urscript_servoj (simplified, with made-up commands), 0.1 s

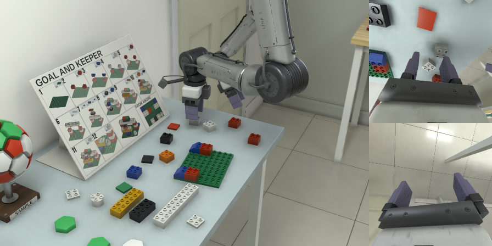R joints -48 1 3 86 25 -66 1, -101 -195 684, -37 36 -85, 37 90 22, 94. L joints -13 24 -58 114 1 -87 32, 133 78 808, 0 0 -100, -48 -88 0, 48. Torso joints 522. Base. Camera 393 1302 1492, -16 -85 -50, -98 19 -1
right: servoj([-0.8310, 0.0092, 0.0527, 1.5090, 0.4387, -1.1474, 0.0200])
right: rq_move(0)
left: servoj([-0.2329, 0.4118, -1.0087, 1.9811, 0.0100, -1.5101, 0.5583])
left: rq_move(126)
set_torso([0.522])
set_base([0.000, 0.000, 0.0000])

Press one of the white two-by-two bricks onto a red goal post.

left: servoj([-0.2193, 0.3600, -1.0442, 1.9313, -0.0178, -1.5109, 0.5865])
set_base([0.000, 0.000, -0.0002])
